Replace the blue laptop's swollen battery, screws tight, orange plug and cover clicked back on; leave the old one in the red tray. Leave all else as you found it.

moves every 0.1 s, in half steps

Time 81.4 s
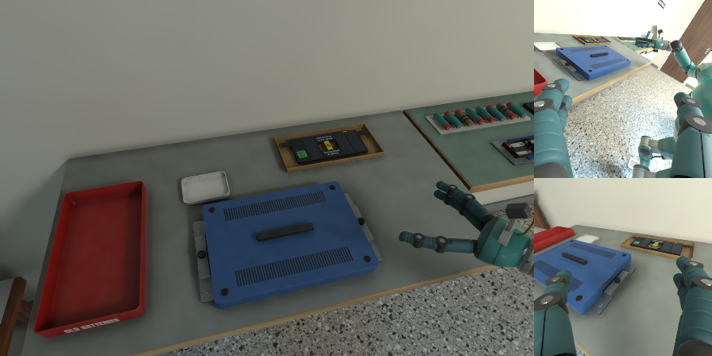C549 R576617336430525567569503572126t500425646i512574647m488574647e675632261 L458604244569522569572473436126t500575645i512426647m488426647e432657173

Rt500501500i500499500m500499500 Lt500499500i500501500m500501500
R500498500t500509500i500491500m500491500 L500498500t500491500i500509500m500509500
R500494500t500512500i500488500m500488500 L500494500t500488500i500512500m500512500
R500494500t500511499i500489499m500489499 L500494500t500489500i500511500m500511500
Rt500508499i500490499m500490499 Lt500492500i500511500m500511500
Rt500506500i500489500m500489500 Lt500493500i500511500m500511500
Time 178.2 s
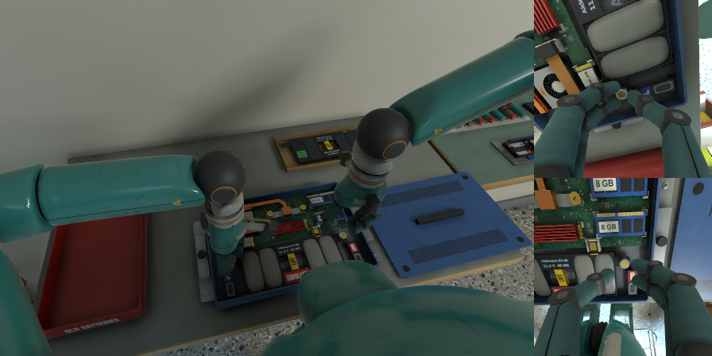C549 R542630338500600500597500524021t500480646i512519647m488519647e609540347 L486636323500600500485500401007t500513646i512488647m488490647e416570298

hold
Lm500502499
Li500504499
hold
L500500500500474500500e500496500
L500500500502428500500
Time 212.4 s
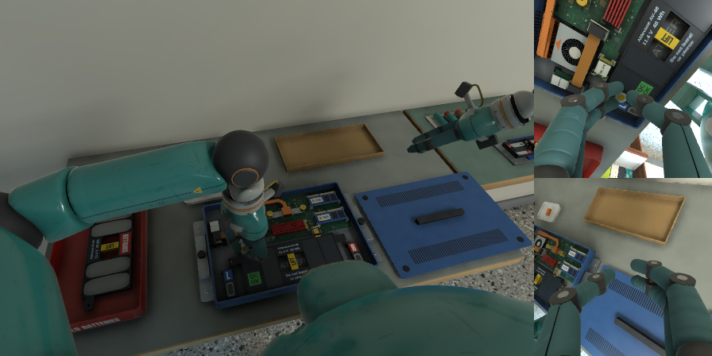C549 R585613377443577529571528564019t500482645i512517647m488517647e660540305 L495628324500600500560500420005t500512645i512493646m488488646e422580302

L579500524500556500500t500496499i500502500m500507498
L579500524500554500500
L579500522500554500500
L579500524502556499500
L579500524502556499500
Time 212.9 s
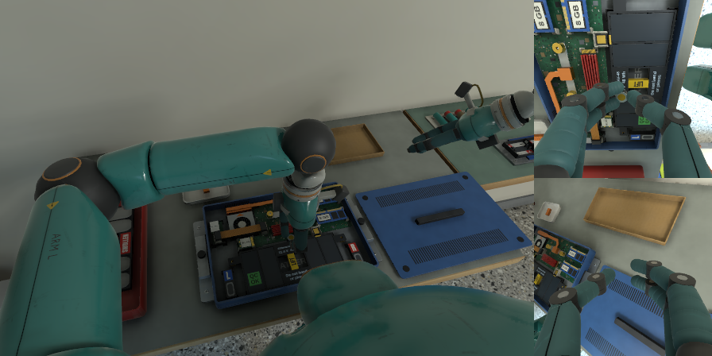C549 R585613377443577529571528564019t500482645i512517647m488517647e660540305 L517628331500600500511500401005t500513645i512493647m488489647e442579315

L583502525500554500500
L583504525500552500500
L577506523500540498500
L567512521500526498500t500494497i500502498
L558514516502514500500t500494498i500501499m500505498
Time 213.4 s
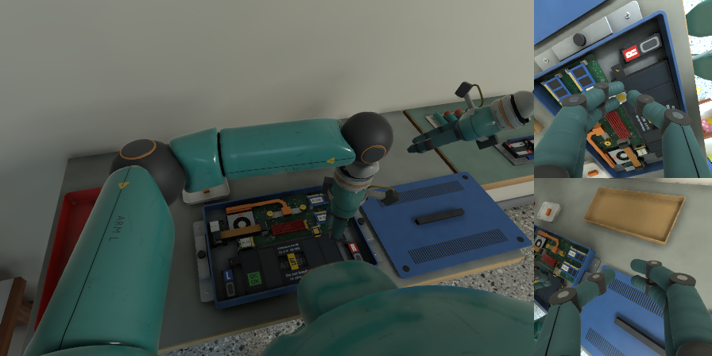C549 R585613377443577529571528564019t500482645i512517647m488517647e660540305 L538630337500600500475500403005t500513645i512493646m488489647e463576321

L546514513502506500500
L527508509t500495498
Lm500506497
L500500500
hold
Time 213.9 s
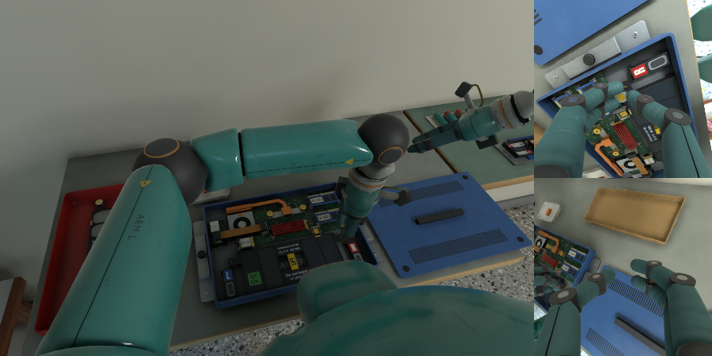C549 R585613377443577529571528564019t500482645i512517647m488517647e660540305 L543632338500600500473500404005t500513645i512492646m488488646e470577322

hold
L499504498
L499508496
L499510496
L499510496
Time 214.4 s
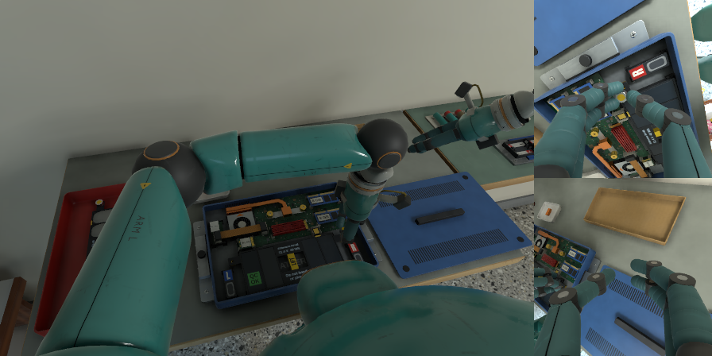C549 R585613377443577529571528564019t500482645i512517647m488517647e660540305 L543633337500600500474500404005t500513645i512492646m488488646e469577322

L499510496
L499510496
L499512498
L498512500
L498512500
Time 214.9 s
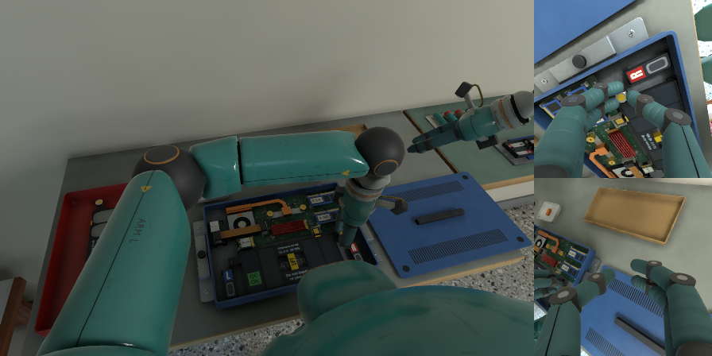C549 R585613377443577529571528564019t500482645i512517647m488517647e660540305 L542636336500600500474500404005t500512645i512492646m488488646e469579321

L500510500
L500498500t500495498i500502499m500507498
hold
hold
hold
